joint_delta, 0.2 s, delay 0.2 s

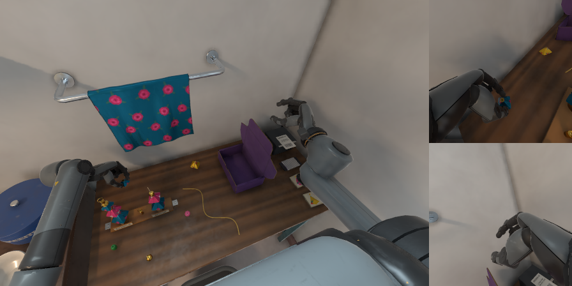R joints -36 39 8 134 -29 -24 121, 484 -380 1132, 85 32 -43, 50 -75 43, 19, tips 17 22 123, 26 71 125, 6 44 75, -13 41 67. L joints 15 25 -11 91 47 -71 -6, 580 214 862, -20 -22 -96, -90 43 9, 11, tips 16 -27 123, 25 -65 125, 6 -44 69, -13 -41 61. Torso joints 740. Base. Camera 125 -26 1493, 62 -22 -75, -33 -94 0

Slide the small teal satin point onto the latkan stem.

R500500500500500500500501t500500500i500500500m500500500r500500500 L389454482742300433771489t502492498i499508498m500500500r500501500 B500500500
